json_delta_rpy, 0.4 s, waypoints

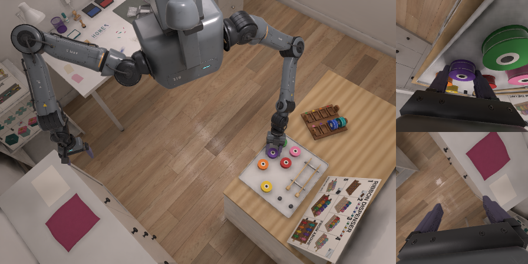R 151 -613 350, 13 -11 -99, -5 -99 11, 94. L 395 300 26, 47 -31 -83, 55 84 0, 56. Base. Camera 796 -177 1472, -43 9 -90, 38 92 -9

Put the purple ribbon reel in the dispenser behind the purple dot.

{"left": {"position": {"x": -0.7, "y": -2.1, "z": 19.4}, "rotation": {"roll": 2.5, "pitch": 0.0, "yaw": -0.7}, "grip": 0.54}, "base": {"forward": 0.1, "left": -0.2, "turn_left": 0.0}}
